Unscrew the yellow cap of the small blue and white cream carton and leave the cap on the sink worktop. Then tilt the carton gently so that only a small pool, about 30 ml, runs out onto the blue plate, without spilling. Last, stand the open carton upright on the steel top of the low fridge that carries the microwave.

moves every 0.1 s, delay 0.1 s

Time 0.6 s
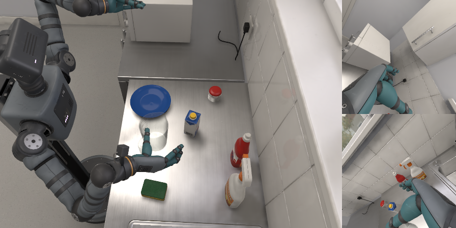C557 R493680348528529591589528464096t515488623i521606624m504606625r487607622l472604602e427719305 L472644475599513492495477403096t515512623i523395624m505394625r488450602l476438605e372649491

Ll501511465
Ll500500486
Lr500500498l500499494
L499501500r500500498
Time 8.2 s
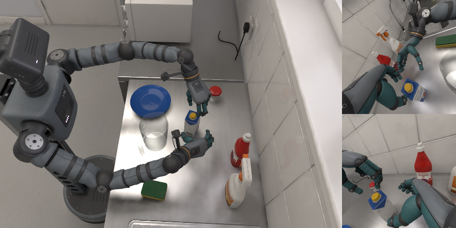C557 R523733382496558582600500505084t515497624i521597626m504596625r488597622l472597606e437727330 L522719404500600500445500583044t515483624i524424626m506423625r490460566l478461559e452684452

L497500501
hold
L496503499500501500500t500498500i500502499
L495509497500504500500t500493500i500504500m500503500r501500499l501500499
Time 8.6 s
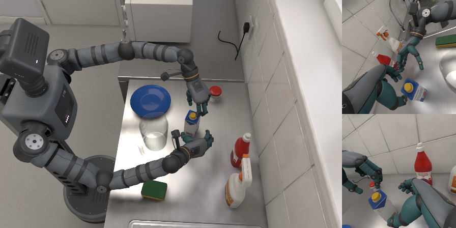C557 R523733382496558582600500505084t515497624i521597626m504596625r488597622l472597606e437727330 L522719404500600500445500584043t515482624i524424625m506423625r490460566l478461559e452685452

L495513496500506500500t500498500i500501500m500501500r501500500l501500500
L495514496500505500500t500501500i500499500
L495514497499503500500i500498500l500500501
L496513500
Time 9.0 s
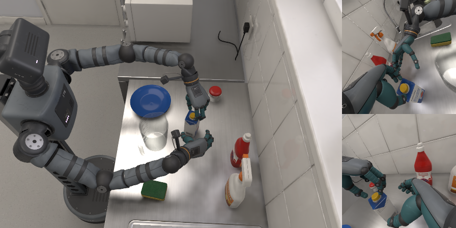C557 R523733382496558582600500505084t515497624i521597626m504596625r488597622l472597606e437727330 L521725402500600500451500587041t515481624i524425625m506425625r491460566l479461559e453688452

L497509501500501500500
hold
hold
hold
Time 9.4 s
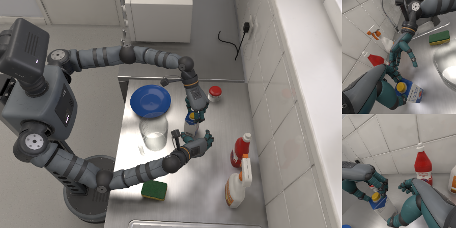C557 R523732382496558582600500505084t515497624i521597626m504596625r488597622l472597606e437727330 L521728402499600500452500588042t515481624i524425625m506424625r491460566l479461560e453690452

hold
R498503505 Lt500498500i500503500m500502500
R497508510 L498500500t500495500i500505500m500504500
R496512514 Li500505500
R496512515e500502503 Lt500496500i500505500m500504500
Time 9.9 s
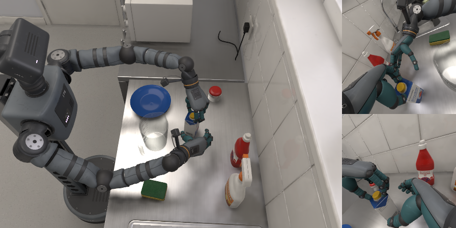C557 R522736386496558582600500505084t515497624i521597626m504596625r488597622l472597606e436729332 L521728402499600500452500588034t515477624i524429625m506428625r491460566l479461560e453690452

R496511515500499500500e501500502 Lt500497500i500505500m500504500
R497511514e502499503 Lt500497500i500505500m500504500e500496497
R497510514e502499504 Lt500497500i500505500m500504500
R497509513e501499505 L498499501500498499500t500497500i500505500m500504500
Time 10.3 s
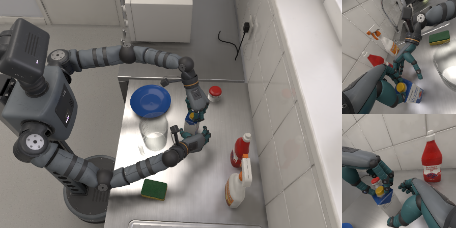C557 R521741392495558582600500506084t515497624i521597626m504596625r488597622l472597606e436729332 L521728402500600500452500588026t515474624i524435625m506433625r491460566l479461560e453689452

R497509513e502498505 L497499501500492500500t500497500i500501500m500504500
R498509514e503497504 L497500501500485500500t500501500m500504500
R498508514e504496503 L497500500500480500500m500504500
R498507513e504495503 L498499500500477500500t500497500i500503500m501500500
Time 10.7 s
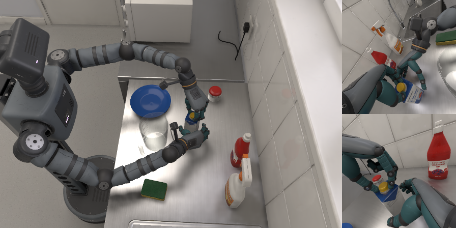C557 R521745398495558582600500506084t515497624i521597626m504596625r488597622l472597606e437729333 L521728402500600500435500576024t515475624i524436626m506436625r491460566l479461560e451688457

R498506510e503496504 L498499500500478500500t501491499i499505499m500502499r499500498l500500498
R497506508e503498504 L498499500500481500500t501486497i499507498m500504498r500500497
R497503505e502498504 L498499500500489499500i499507498m499506498r500500497l501500497
L498499499500496499500t502487497i499508498m500507498r500500497l501499497
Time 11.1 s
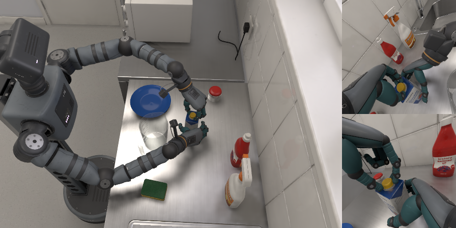C557 R521748402495558582600500506084t515497624i521597626m504596625r488597622l472597606e437728334 L521728402500600500418500557020t515472624i524437626m506436625r490460563l479461558e450686460

R498499500 Lr500500497
Lr500500497l500500498
L498499500r500500497l500500498
hold
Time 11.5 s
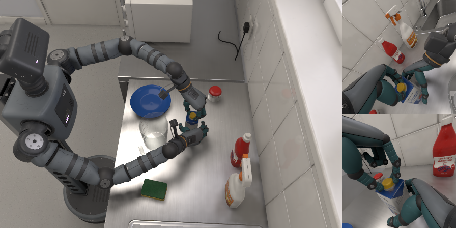C557 R521748402495558582600500506084t515497624i521597626m504596625r488597622l472597606e437728334 L521728402500600500417500556020t515472625i524438626m507437625r490460560l479460554e450686460

Lr500499497l500499498
hold
R497499500
Lr499499499l500499498
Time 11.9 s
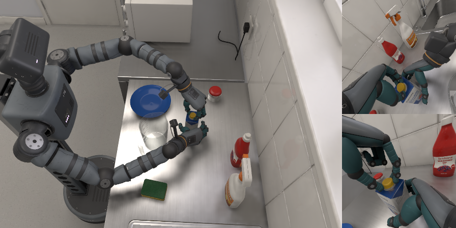C557 R521748402495558582600500506084t515497624i521597626m504596625r488597622l472597606e437728334 L521728402500600500417500556020t515472625i524438626m507437625r490459557l479459552e450686460

hold
hold
R498499500500504500500t500506500i500496500m500495500r500495500l500496502 L498499500500493500500r500498499
R497499500500506500500 L498499500500487500500
R497499500500504500500t500506500i500496500m500495500r500495500l500496502 L498499500500488500500
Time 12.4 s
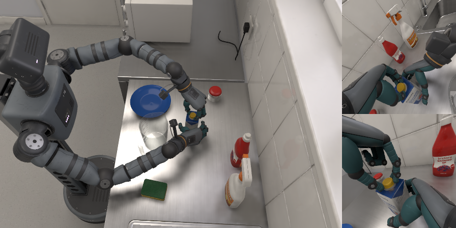C557 R521748402498558582600500502079t515500624i521594626m504594625r488594622l472595607e436729333 L521728402500600500414500550020t515472625i524438626m507437625r490458556l478458551e450685460

Rt500506500i500496500m500495500r500495500l500496501 L498499499500492500500
Rt500506500i500496500m500495500r500495500l500496501 L498499499500496500500
Rt500505500i500496500m500495500r500495500l500495501 L498499500
Rt500505500i500496500m500495500r500495500l500498500
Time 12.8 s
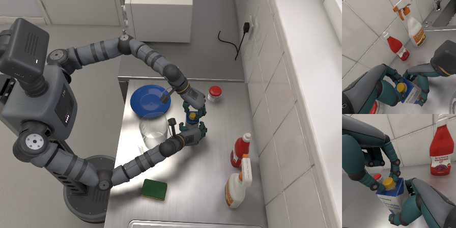C557 R521748402500558582600500500066t515508624i521589626m504588625r488588622l473586610e436729333 L521728402500600500409500541020t515472625i524438626m507437625r490457556l478458551e450684460

Rt500505500i500496500m500495500r500495500l499501499
Rt500505500i500496500m500495500r500495500l499503498
Rt500504500i500496500m500495500r500495500l499503498
Rt500504500i500496500m500499500r500495500l499503498
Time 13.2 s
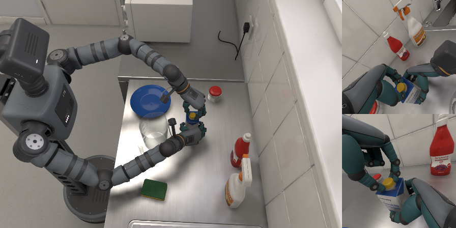C557 R521748402500558582600500500055t515513624i521584626m504582625r488582622l474582611e436729333 L521728402500600500409500541020t515472625i524438626m507437625r490457556l478458551e450684460

Rt500499500i500496500r499500500l499508498
Ri500495500m500501500r500501500
Rt500501500i500500499m500499500r500499500
Rt500506500i500498500m500498500r500499500
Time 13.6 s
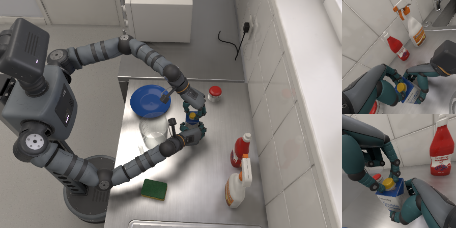C557 R521748402500558582600500500055t515512624i521581626m504582625r487582622l473589609e436729333 L521728402500600500409500541020t515472625i524438626m507438625r490457556l478458551e450684460

Rt500512499i500495499m500497499
Rt500514498i500493499m500496499r500498500
hold
Ri500492500m500495500
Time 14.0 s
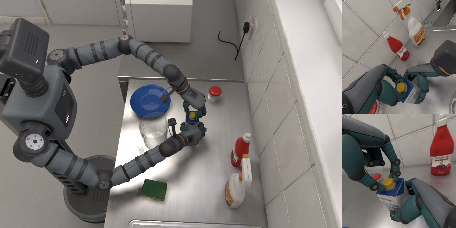C557 R520748402500558582600500500051t515515624i521581625m504581625r487581622l472590609e436729333 L521728402500600500409500541020t515472625i524438626m507437625r490457556l478458551e450684460

Rr500497500 L498499499
hold
Rt501513499m500496499
hold
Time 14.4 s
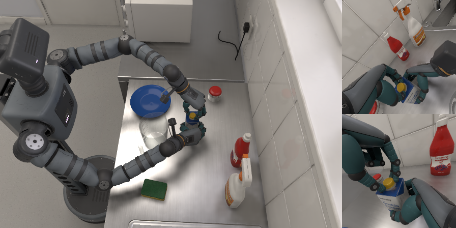C557 R521748402500558582600500500051t515514624i521580626m504581626r487581622l472590609e436729333 L521728402500600500409500541020t515472625i524438626m507437625r490457556l478458551e450684460

hold
R497501500t502523496i499488499m500493499r501496499l500499500 Lt503477492i498512496m499510496r500500501l500500501
R498503500t503536490i499481497m500489498r501494499 Lt504465485i497518493m499516492
R498503500t503539488i499479496m500488497l500498501 Lt505462482i497520492m499517491
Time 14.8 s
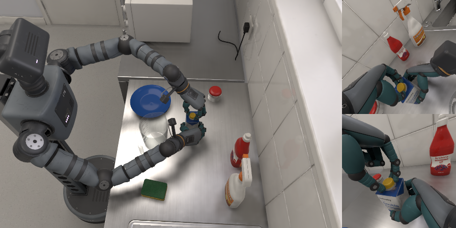C557 R520748402500557582600500500050t516515624i521580626m504580625r488580622l473589609e436730333 L521728402500600500409500541019t515472624i524438626m506438625r490457556l478458551e450684460

Rt503540487i500477495m500487497l500497501 Lt505462483i497521492m499519491r500500499
R498503500r500494499 Ll501500499
Rt502539487l500499500
R498503500500500500500 Lt506462482
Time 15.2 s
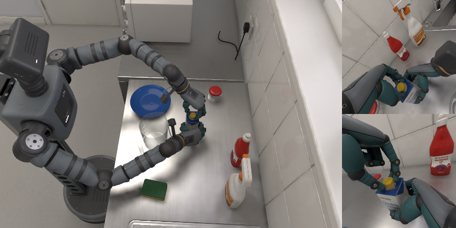C557 R521748402500557582600500500049t517516624i522579625m504580625r488580621l473586610e436730333 L521728402500600500409500541017t515471624i526439626m507438625r490457556l478458551e451684460

hold
hold
L498499498500481500500e503503490
L498499497500462500500
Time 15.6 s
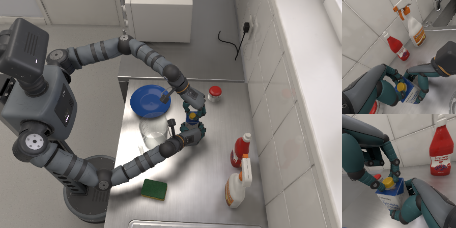C557 R521748402501557582600499500049t517516624i522579625m504580625r488579621l473587610e436730333 L521728402500600500407500538017t515471624i526439626m507438625r490457556l478458551e451685458

L499499496500458500500
L500499496500461500500t511462482m498520490
L500499498500465500500t516462482m497521489
L499499500500471500500
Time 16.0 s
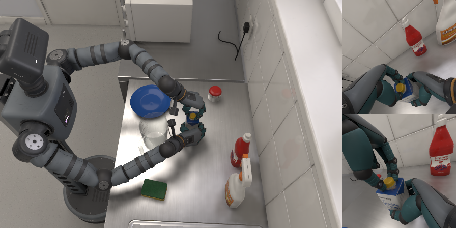C557 R521748402500557582600499500049t517516624i522579625m504580625r488579621l473587610e436730333 L521728401500600500402500480015t504469623i526443625m509436626r490457556l478458551e453683447

L499499501501483500500t522462482i495514493m497524488
L499498501501493500500m504520490
Lt524463483i494516493m502521490
R497503502 L498499500t522463482i493519491m496522489
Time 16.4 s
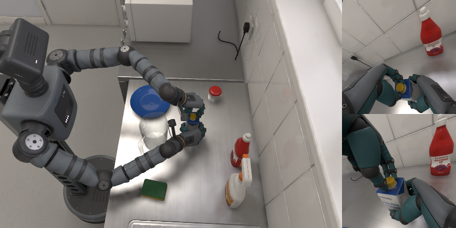C557 R521748402500557582600499500049t517516624i522579625m504580625r488580621l473587610e436730333 L521728401500600500408500460014t506468623i527441625m508437625r490457556l478458551e453683442

Rt500539487l500499500
Lt524463481m501521490
L499498501500497500500t524462481m503519491
L500498501500487500500
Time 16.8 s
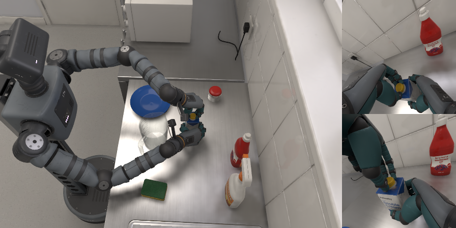C557 R520748402500557582600500501049t515516624i522579625m504580625r488580621l473586610e436730332 L521728401500600500408500460016t506469623i523440625m506437625r490457556l478458551e453683442

L500499501500479500500m499521489
L499499500500483500500
hold
R498504503499501500500 Lm494520489
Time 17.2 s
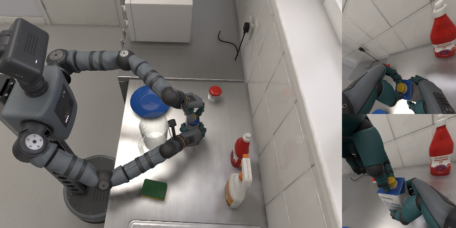C557 R520748401500557582600500500049t515516624i522580625m504580626r488580622l473586610e436729332 L521728401500600500418500443016t507470623i523439625m511439624r490457556l478458551e453683435

hold
Lt516470489i498517494m495517492
L499499501t507489498i500506498m500505498
L498499501t500501500i500499500m503499500
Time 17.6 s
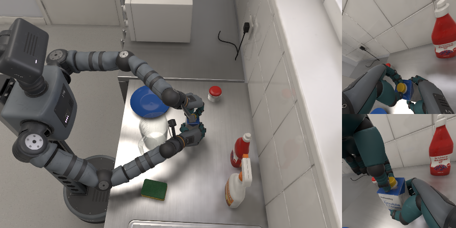C557 R521748402500557582600500500049t515516624i522580625m504580626r488580621l473586610e436729332 L521728401500600500418500442016t506470623i523439626m507439624r490457556l478458551e453683435

L498499502t501501500i499498500m504498500
L497499502500502500500t502502500i499498500m502498500
R497504502 L497499502500518500500t503502500i499498500m501499500
R497505502 L498500501500535500500t504505500i500495499m501496499r500501501l500501501e500500536
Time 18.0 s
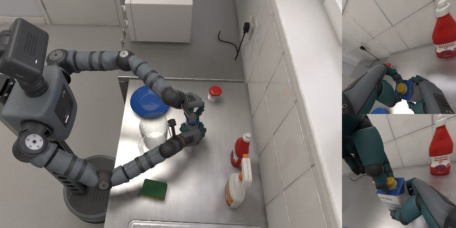C557 R521748402500557582600500500049t516516624i522579625m504580625r488580621l473586610e436730333 L521728401500600500416500446022t505473623i523437626m510435625r490457556l478458551e453683440

L497500501500542500500t507510501i500490500m499490500r500501502l501503503
R498504501 L497499501500543500500t507508501r500502506l500502505
L498500501500543500500t505503500m497495500r500501504
L498500500500543500500t503499500m498500500
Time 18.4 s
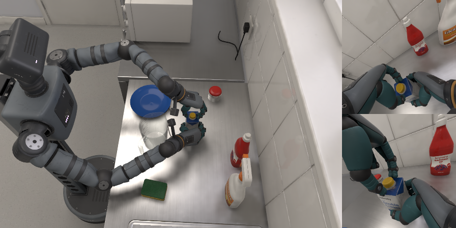C557 R520748402501557582600499500049t516516624i522579625m504580625r488580621l473586610e436730333 L521727401500600501400500506040t513481624i523427626m510426625r490459560l478461554e452685456

L498500500500543500500m497501500r500502503l500499503
L498500501500542500500i501500500r500502503
R498504500 L498500502500541500500r500501503
L497500501500541500500l501500501
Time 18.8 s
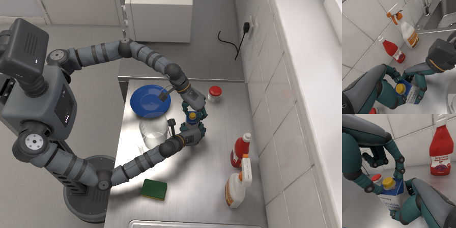C557 R521748402501557582600499500049t516516624i522579625m504580625r488580621l473586610e436730333 L520727401500600500424500565038t515480624i524427626m506427625r490461564l478460558e451690458

L497500500500529500500r500499501
Lr500499501l500501501
L498500500500502499500r500499501
Ll500501501
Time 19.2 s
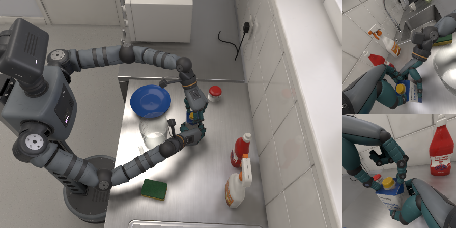C557 R521748402501557582600499500049t516516624i522579625m504580625r488580621l473586610e436730333 L520727401500600500449500586038t515480624i524427626m506427625r490460565l478461559e452691453

Lt500499500i500503499m500501500r500500501
L498500501t500496500i500506499m500504500
Lt500496500i500505500m500504500
L498500501t500496500i500504500m500504500
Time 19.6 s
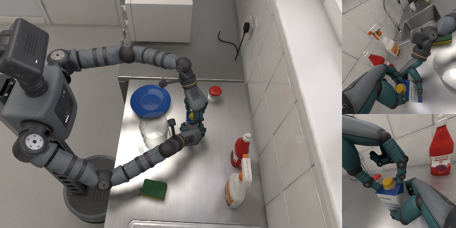C557 R521748402501557582600499500049t516516624i522579625m504580625r488580621l473586610e436730333 L520728401500600500449500586033t515478624i524431625m506429625r490460566l479461560e452691454

Lt500496500i500504500m500504500
Li500504500m500504500
Lt500496500i500504500m500504500
Lt500496500i500504500m500504500
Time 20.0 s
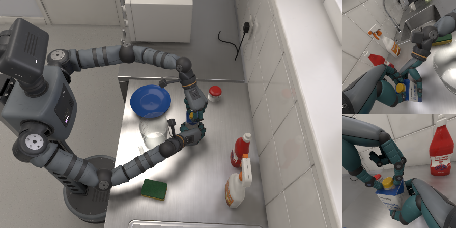C557 R521748402501557582600499500049t516516624i522579625m504580625r488580621l473586610e436730333 L520728402500600500449500586024t515474624i524435625m506434625r490460566l479461560e452691454

L498500500t500501500i500504500m500502500
Li500504500m500499500
Li500505500m500499500
Lt500496499i499501499m500502499
